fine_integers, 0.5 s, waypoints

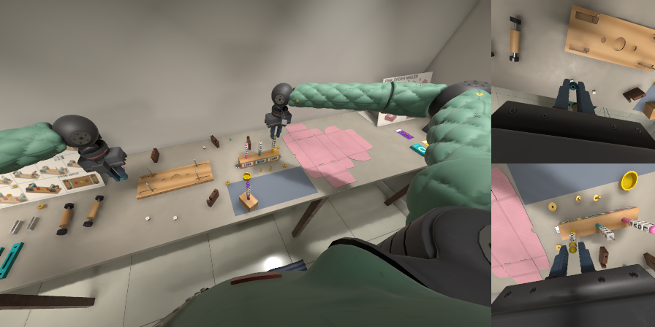R 702 -357 170, 0 0 -100, 0 100 0, 21. L 614 307 207, 0 0 -100, 0 -100 0, 14. Base. Head -17 49. Camera 137 -24 697, 62 -20 -76, -30 -95 0
70244,-35665,17016,36,-31404,-50,2069,61403,30707,20692,31407,60,-61,1431,0,0,0,-3043,8521

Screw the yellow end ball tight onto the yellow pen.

70268,-35664,16931,16344,-26780,-11,2069,61415,30713,20649,31400,60,-61,914,0,0,1,-3031,8520
